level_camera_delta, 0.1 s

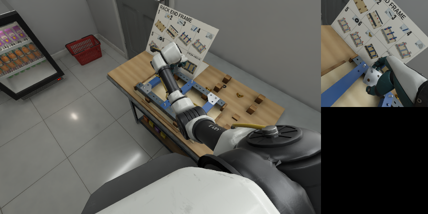R 83 592 631, 0 100 4, 46 -4 89, 56, tips 15 11 125, 24 82 126, 6 82 125, -10 41 59, -21 41 53. Base. Head -26 57. Camera 709, 0 84 54, 100 0 0

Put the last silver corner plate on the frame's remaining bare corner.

R486500523501523500485t500506500i500498500m500497500r500500501l501499501
